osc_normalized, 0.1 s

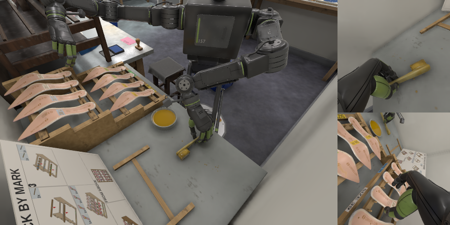R 430 -568 1032, 36 -29 -89, 53 85 -6, 59, tips 14 11 124, 21 84 126, 4 85 125, -10 40 66, -22 39 60. L 545 0 823, 13 -1 -99, -58 -81 -7, 3, tips 15 -41 122, 21 -58 126, 4 -60 125, -12 -61 120, -27 -64 109. Base. Camera 924 -16 1387, -65 -16 -75, -23 97 -1

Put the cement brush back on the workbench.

[-0.034, 0.139, 0.020, 0.000, 0.000, 0.000, -0.23, 0.000, 0.000, 0.000, 0.000, 0.000, 0.000, 0.000, 0.000, 0.000, 0.000, 0.000, 0.000, 0.000, 0.000, 0.000, 0.005, 0.001, -0.005, 0.000, 0.000, 0.000, 1.00, 0.000, 0.000, 0.000, 0.000, 0.000, 0.000, 0.000, 0.000, 0.000, 0.000, 0.000, 0.000, 0.000, 0.000, 0.000, 0.000, 0.000, 0.000]
